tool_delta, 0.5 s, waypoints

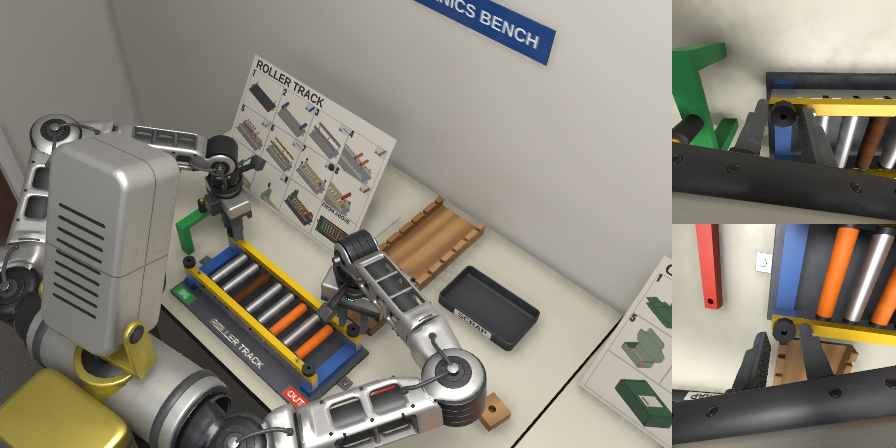R 34 1100 722, 0 100 0, -92 0 39, 31. L -214 1115 968, 0 100 0, 55 0 -84, 32. Base. Camera 1208, 0 75 66, 100 0 0

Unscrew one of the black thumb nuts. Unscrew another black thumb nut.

R500501515500499501500 L500500500
